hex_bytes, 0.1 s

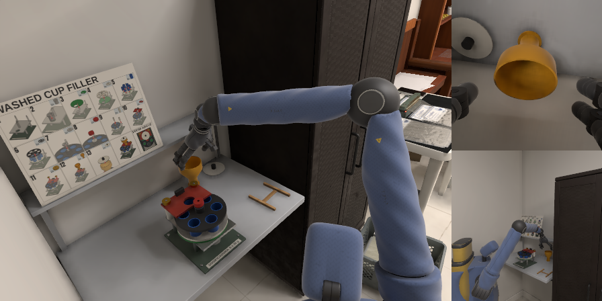R -197 660 1013, -34 86 38, -69 4 -72, 111, tips 0 -68 177, 15 66 178, -15 66 178. Base. Camera 838, -5 54 84, 100 10 0

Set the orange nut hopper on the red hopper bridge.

8098038617F97FD823442800800800800800800800800800800800800
